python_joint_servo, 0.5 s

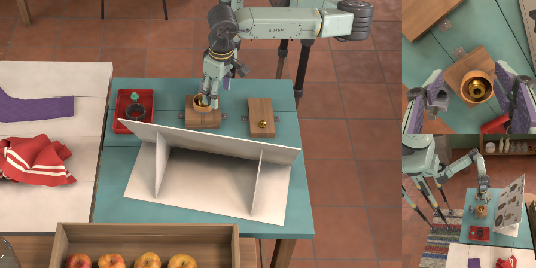R joints -19 111 77 104 66 96 -136, 593 -279 110, 0 0 -100, 74 -68 0, 68. Torso joints 546. Camera 1653 -476 1225, -63 9 -77, 12 99 1
arm.servo_j([-0.336, 1.942, 1.350, 1.816, 1.157, 1.677, -2.373])
arm.gripper.move(0.068)
torso.move(0.546)

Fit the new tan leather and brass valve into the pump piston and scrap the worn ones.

arm.servo_j([-0.593, 1.885, 1.319, 1.871, 1.194, 1.705, -2.173])
